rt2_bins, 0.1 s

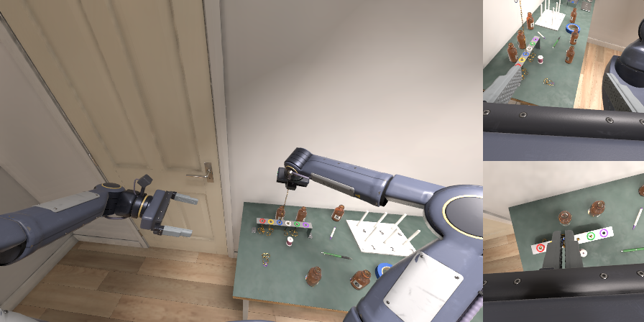R 551 -241 1129, 46 -16 -87, -32 -95 0, 4. L 379 129 1187, 0 -92 -40, -100 -3 7, 110. Base. Camera 61 -6 1608, 82 -5 -57, -6 -100 0

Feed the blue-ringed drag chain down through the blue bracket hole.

0 128 128 123 128 128 128 254 128 128 128 128 128 128 0 128 128 128
